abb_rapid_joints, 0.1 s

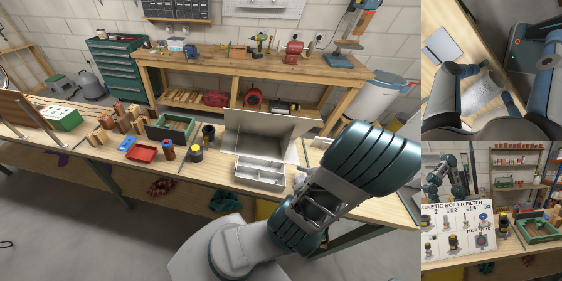R joints 111 -29 -2 138 0 44 -136, 37 -404 32, 0 0 -100, 58 81 0, 71, tips 0 -45 158, 124 0 138, 0 45 158, -124 0 138. Torso joints 548. Base. Camera 7 117 673, 59 -40 -71, -56 -83 0
MoveAbsJ [111.2,-29.3,-2.2,138.0,-0.3,44.2,-136.0], vmax, fine, tool0;
g_MoveTo 70.9;
Set_thumb [0.0,-45.1,157.6];
Set_index [124.1,0.0,138.0];
Set_middle [0.0,44.8,157.5];
Set_ring [-124.1,0.0,138.0];
Set_torso [548.3];
Set_base [0.0,0.0,0.0];

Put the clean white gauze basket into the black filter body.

MoveAbsJ [111.3,-29.3,-2.3,138.0,-0.3,44.2,-136.0], vmax, fine, tool0;
g_MoveTo 61.7;
Set_thumb [0.0,-40.1,157.6];
Set_index [123.3,0.0,137.9];
Set_middle [0.0,39.8,157.5];
Set_ring [-124.2,0.0,137.9];
